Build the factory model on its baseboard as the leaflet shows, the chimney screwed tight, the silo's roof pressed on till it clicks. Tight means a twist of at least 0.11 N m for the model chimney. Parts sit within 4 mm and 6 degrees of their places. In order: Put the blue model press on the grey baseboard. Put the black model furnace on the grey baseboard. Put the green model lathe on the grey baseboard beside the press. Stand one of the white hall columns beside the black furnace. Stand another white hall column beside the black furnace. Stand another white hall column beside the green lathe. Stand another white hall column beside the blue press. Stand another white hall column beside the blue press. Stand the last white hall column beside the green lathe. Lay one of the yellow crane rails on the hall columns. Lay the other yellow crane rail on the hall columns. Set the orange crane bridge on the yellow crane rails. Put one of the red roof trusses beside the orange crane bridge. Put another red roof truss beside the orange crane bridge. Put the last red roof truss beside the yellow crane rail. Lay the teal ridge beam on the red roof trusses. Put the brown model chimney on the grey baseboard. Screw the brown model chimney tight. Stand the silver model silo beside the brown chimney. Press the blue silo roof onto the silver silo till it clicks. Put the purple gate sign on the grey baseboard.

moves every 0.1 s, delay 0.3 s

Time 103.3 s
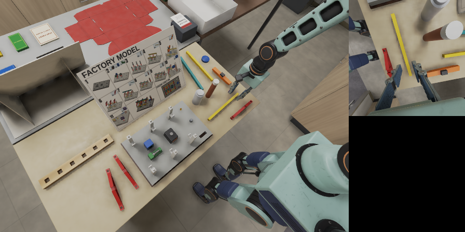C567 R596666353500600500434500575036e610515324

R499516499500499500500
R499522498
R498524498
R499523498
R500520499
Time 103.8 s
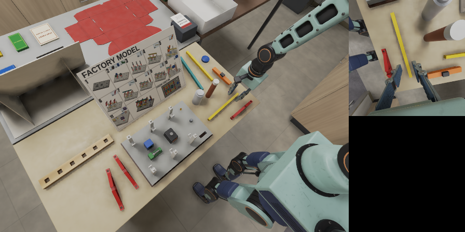C567 R596670353500600500433500575036e608517326

R500512500
hold
hold
R500499500501500500464
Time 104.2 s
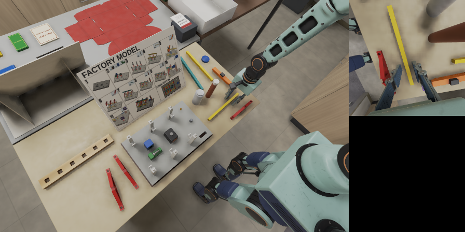C567 R595679353500600500433500574036e605525332

hold
hold
hold
hold
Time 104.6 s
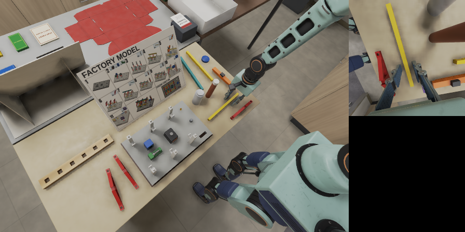C567 R595680353500600500433500574035e604525332

hold
R500499499
R500492499
R500485500
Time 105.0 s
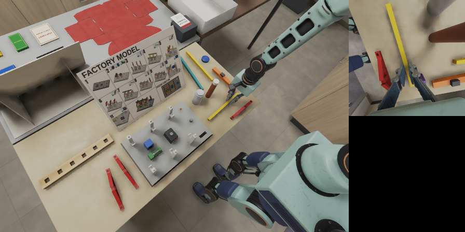C567 R595680353500600501433499574011e604525332

R500482500
R500483500
R500489500
hold
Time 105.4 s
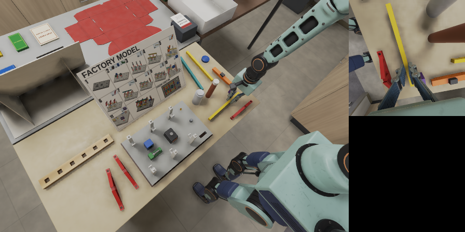C567 R595677352500600501433499574011e605523330

hold
hold
R500490500
R499477500e506483485
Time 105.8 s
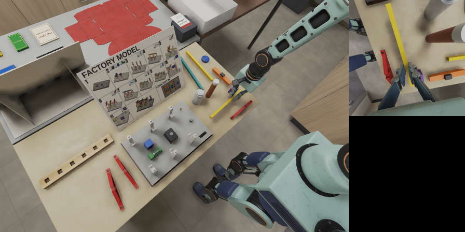C567 R595672352500600501433499574011e607519328

R498460499e510472473
R496447496499500500500e512465462
R488444489
R479448482
